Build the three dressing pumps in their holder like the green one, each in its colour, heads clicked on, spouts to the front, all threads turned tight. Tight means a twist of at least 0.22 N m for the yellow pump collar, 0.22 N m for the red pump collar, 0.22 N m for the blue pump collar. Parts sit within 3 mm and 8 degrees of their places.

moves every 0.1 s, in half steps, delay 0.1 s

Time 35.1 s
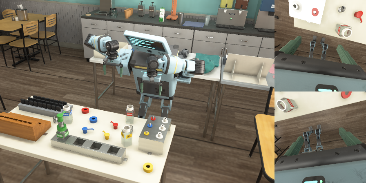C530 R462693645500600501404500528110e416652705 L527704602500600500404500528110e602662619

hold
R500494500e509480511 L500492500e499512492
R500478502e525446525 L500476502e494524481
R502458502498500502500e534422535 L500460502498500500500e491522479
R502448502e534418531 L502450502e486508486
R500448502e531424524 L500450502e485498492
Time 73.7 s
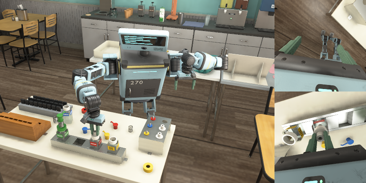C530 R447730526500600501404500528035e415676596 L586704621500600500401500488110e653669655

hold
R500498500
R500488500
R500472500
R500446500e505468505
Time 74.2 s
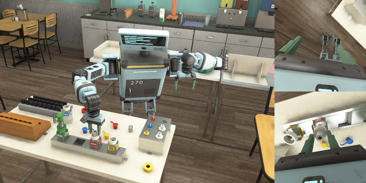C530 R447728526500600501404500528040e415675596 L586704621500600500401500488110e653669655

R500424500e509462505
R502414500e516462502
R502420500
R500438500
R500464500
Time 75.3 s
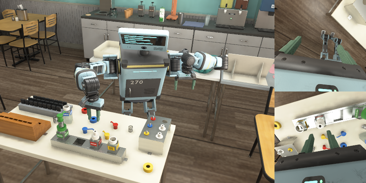C530 R446704527500600501404500529040e418664597 L585704621500600500401500488110e652669654

B511484462
B515478449
B517473439
B518471433
B518470431
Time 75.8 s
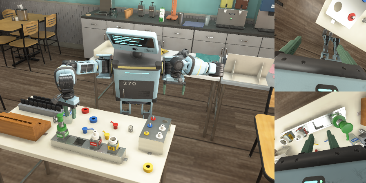C530 R402705534500600501412500548040e389664609 L557705598500600500400500509110e630669618

B517471433
B516474439
B514478448
B510484461
B506490476
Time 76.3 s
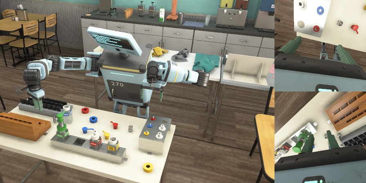C530 R358705552501600500424500565040e361664628 L523704582500600500404500530110e598669585

hold
hold
hold
hold
hold
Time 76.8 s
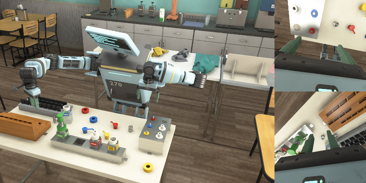C530 R356704554501600500425500566040e360664629 L522704581500600500405500531110e596669583

hold
hold
hold
R509504511500496500540
R517512524500492500500
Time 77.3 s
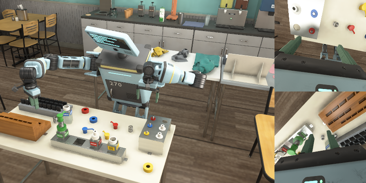C530 R356705554501600501425500566040e360664629 L521704581500600500405500531110e596669583

R530520546500486500500
R542526564500480500500
R551530577500478500500
R556534582500476498500e461512568
R558536582500474498500
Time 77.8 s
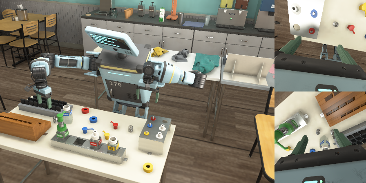C530 R368712572500600500414500551080e348668646 L521704581500600500405500531110e596669583

R558536582502474498500
R558538584502476498500
R554536582502476500500
R549538575500478500500e487512541
R542540562500482498500
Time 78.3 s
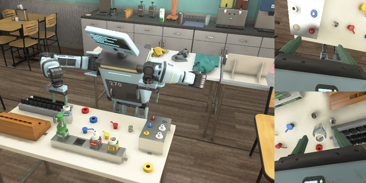C530 R381721592499600500405499531080e343672658 L521704581500600500405500531110e596669583

R527538538502488498500
R510532515
R501520504
R500506502500498500500
hold
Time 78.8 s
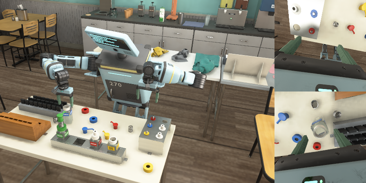C530 R386729600500600501403500524080e341675662 L521704581500600500405500531110e596669583

R500500500500500500500
R500498498
R500490498500498500500
R500480500500494500500
R500476500500488500500
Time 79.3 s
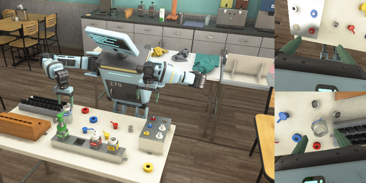C530 R386727600500600500403500523080e341675662 L521704581500600500405500531110e596669583

R500478500500480500500
R500496500500478500500
R500516500500478500500
R500524500500484500500
R500524500500492500500
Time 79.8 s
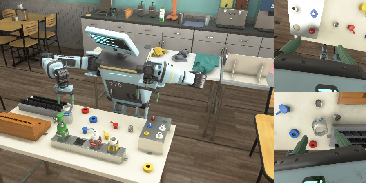C530 R386727600500600500400500504080e341675662 L521704581500600500405500531110e596669583

R500514500
hold
R500500500500500500500
hold
R500502500
R500512500
R502524500
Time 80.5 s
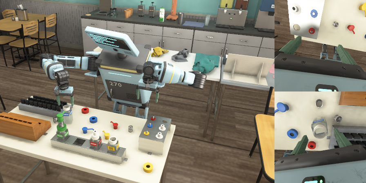C530 R386730599500600500400500503080e341676662 L521704581500600500405500531110e596669583

R502536500e500504498
R500544498
R500542498
R500534500
R500524500
